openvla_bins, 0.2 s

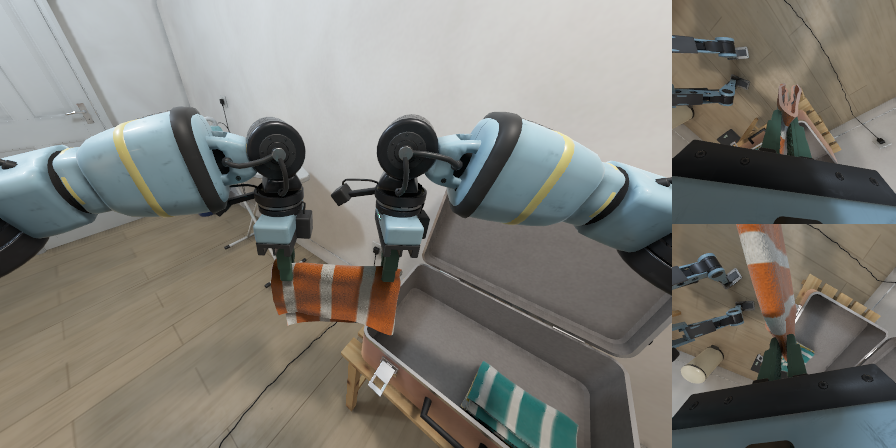R 89 81 388, -1 87 50, 4 -50 86, 9. L -85 81 394, -2 87 49, 4 -49 87, 10. Base. Head 0 35. Camera 797, 0 -82 -57

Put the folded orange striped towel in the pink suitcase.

128 128 128 128 128 128 12 128 128 128 128 128 128 15 131 117 104 128 128
